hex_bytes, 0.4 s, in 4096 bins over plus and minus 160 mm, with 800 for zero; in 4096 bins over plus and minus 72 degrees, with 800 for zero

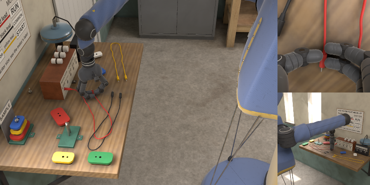R -257 1055 1257, 1 100 -1, -89 1 -45, 2, tips 0 -13 157, 15 10 159, -15 12 159. Base. Camera 1057, -3 64 77, 100 4 0

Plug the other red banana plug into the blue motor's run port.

8037FF6CE800800800FFF8007B183880083F82880083E82C800800800
